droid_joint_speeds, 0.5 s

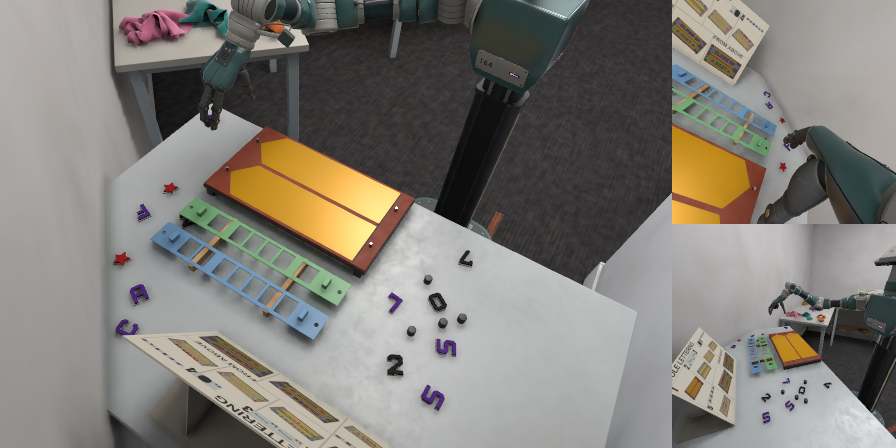R joints 70 52 -39 79 58 -85 14, 652 -362 201, 0 0 -100, 100 -2 0, 96, tips 15 -12 123, 23 106 124, 6 106 125, -10 40 66, -22 39 60. Torso joints 704. Base. Camera 1190 281 886, -51 -33 -79, -61 79 6

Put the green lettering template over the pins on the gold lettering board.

[-0.01, 0.03, 0.02, 0.02, 0.02, 0.00, 0.00, 0.00, 0.000, 0.000, 0.000, 0.000, 0.000, 0.000, 0.000, 0.000, 0.000, 0.000, 0.000, 0.000, 0.000, 0.000, 0.000, 0.000, 0.163, 0.188, 0.184]
